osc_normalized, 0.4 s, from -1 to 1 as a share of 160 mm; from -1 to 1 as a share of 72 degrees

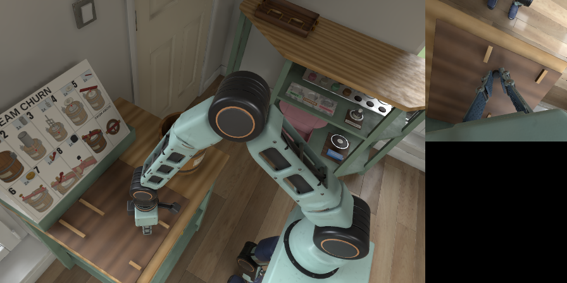R 466 109 830, 0 0 -100, -62 78 0, 19. Base. Camera 239 382 1749, 19 -59 -78, -86 -48 16

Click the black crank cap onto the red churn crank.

[0.000, 0.000, 0.037, 0.000, 0.001, -0.004, 0.88, 0.000, 0.000, 0.000]
